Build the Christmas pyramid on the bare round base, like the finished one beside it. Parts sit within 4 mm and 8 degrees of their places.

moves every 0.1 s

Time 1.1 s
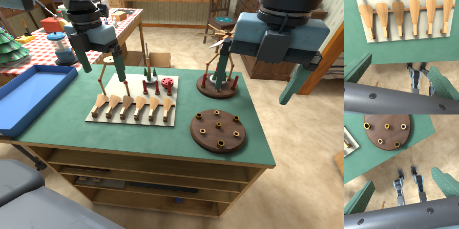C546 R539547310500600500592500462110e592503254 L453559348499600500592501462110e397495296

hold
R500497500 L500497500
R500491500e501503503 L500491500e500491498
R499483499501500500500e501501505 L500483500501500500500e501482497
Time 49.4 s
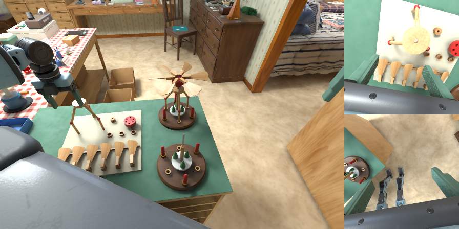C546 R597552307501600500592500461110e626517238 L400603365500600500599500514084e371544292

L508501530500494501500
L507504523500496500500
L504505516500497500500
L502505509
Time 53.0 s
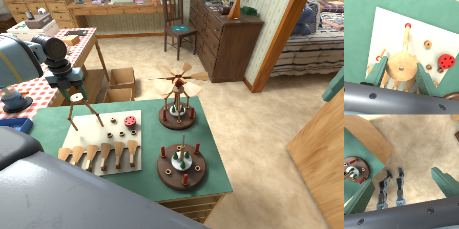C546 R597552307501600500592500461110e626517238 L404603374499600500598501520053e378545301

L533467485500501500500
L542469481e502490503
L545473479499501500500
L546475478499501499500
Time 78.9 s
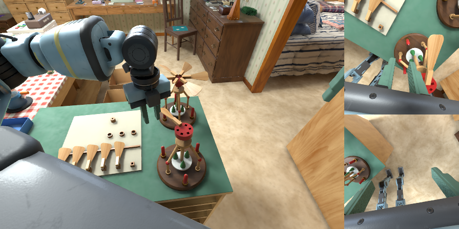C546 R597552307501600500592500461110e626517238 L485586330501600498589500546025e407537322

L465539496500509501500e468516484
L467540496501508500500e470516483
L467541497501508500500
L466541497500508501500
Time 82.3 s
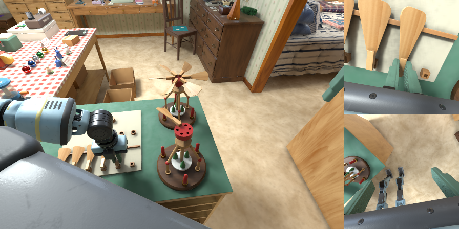C546 R597552307501600500592500461110e626517238 L446642326499600500599501514011e382554304

L501478500500502500500
L504472499500504500500
L509464499500510500500
L514458498500516500500
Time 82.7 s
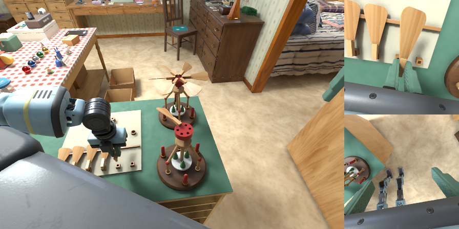C546 R597552307501600500592500461110e626517238 L449629326499600501600501503011e380551303

L519453498500521500500
L523452497500524500500e510485511
L524451497499526500500e513483514
L524451497499526500500e515483515
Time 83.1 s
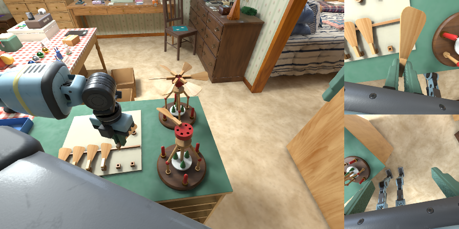C546 R598552307501600500592500461110e626517238 L457610325499600501596501472011e384545307

L524453496500526500500
L525451497500527500500
L525452497500528500500
L526455497500528500500
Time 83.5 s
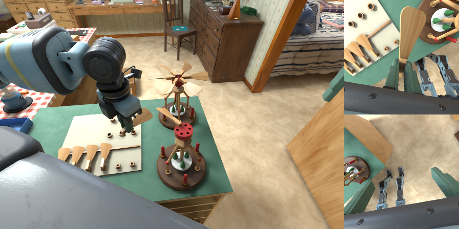C546 R597552307501600500592500461110e626517238 L468589323500600501577501437011e392537313

L529468496500531500500
L532481496499535500500e531487517
L534491496499538500500
L534496496500538500500
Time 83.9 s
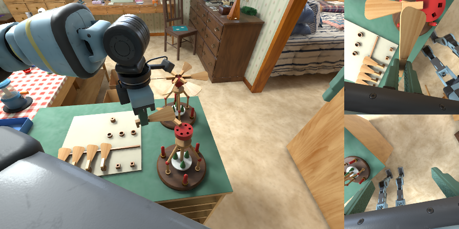C546 R597552307501600500592500461110e626517238 L481579322499600500537500407011e405532320

L534499495500538499500
L534499495500537499500
L534498495500537499500e534497510
L534498496500538500500
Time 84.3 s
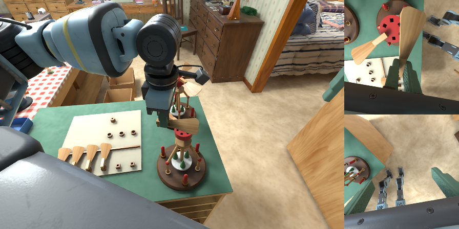C546 R597552307501600500592500461110e626517238 L497578319500600500475500403011e419532326

L534498496500538500500
L533499495500537500500
L530503496501533499500
L525507497501528499500
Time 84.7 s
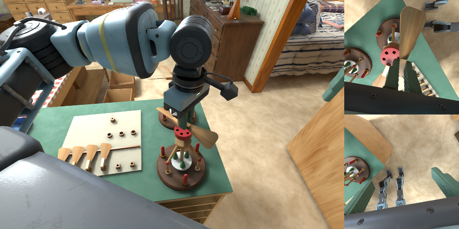C546 R597552307501600500592500461110e626517238 L509578318499600500434500425011e434532328

L517511498500520499500e517504501
L511514499500513500500
L505513499500506500500
L501510499
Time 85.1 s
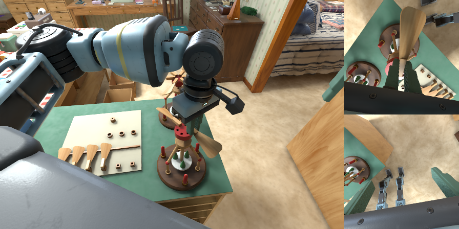C546 R597552307501600500592500461110e626517238 L515584317499600500419499441011e440535329

hold
hold
L500500500
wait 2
L500502501
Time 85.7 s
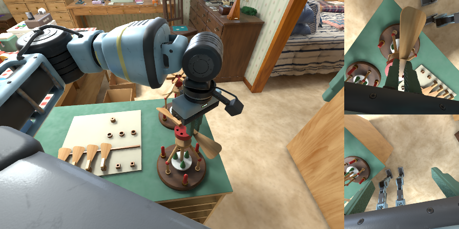C546 R597552307501600500592500461110e626517238 L515585317499600500420500441011e439536329

L500504502
L500506502
L501506502
L501505500
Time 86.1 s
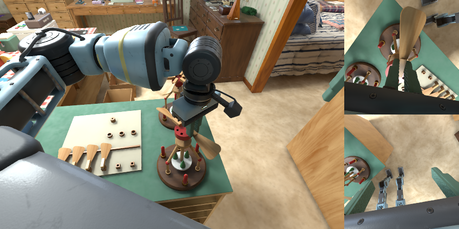C546 R597552307501600500592500461110e626517238 L515587318499600500420500441011e439537329

L501504499
L500505499
L500505500
hold
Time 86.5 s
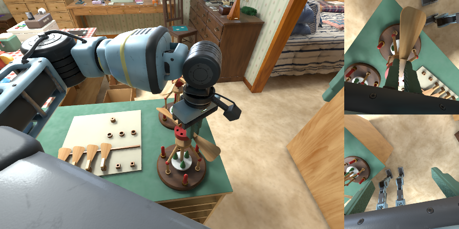C546 R597552307501600500592500461110e626517238 L515589318499600500420500440011e440538329

hold
hold
L500503499501501500500
L500505499503501501500
L501506498503501502500
